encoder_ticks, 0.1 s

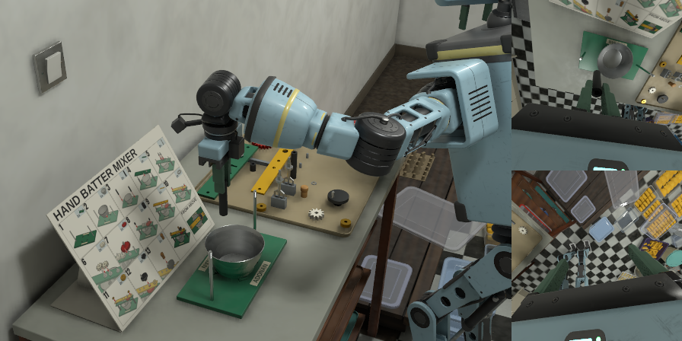R joints 10 126 26 117 126 -83 37, 383 -347 346, 0 0 -100, 0 -100 0, 110. L joints 89 110 -56 74 -85 104 -5, 211 757 296, 1 -2 -100, 47 -88 2, 17. Torso joints 442. Base. Camera -730 1453 1067, 65 -54 -53, -64 -77 1
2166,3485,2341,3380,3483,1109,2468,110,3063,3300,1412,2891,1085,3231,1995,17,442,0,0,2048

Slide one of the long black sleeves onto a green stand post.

2168,3486,2342,3380,3484,1107,2468,110,2979,3271,1475,2746,1066,3221,1884,9,442,0,0,2048
